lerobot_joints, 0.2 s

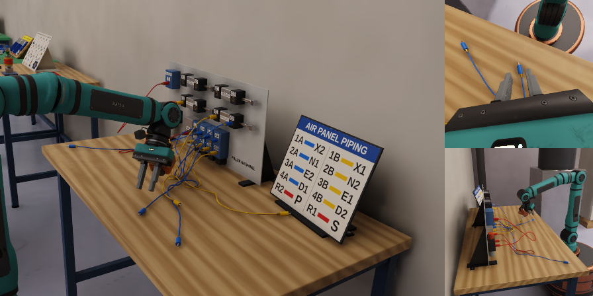R joints -24 -5 113 -14 103 -25, 465 125 77, -35 -42 -84, -76 65 0, 29. Base. Camera 193 -1059 617, 38 87 -32, 92 -38 5
{"j1.pos": -24.3, "j2.pos": -5.3, "j3.pos": 112.6, "j4.pos": -14.0, "j5.pos": 102.6, "j6.pos": -24.7, "grip.pos": 26, "forward.pos": 0.0, "left.pos": 0.0, "turn_left.pos": 0.0}

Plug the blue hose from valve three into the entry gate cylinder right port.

{"j1.pos": -24.0, "j2.pos": -5.5, "j3.pos": 114.4, "j4.pos": -14.1, "j5.pos": 101.0, "j6.pos": -24.7, "grip.pos": 26, "forward.pos": 0.0, "left.pos": 0.0, "turn_left.pos": 0.0}
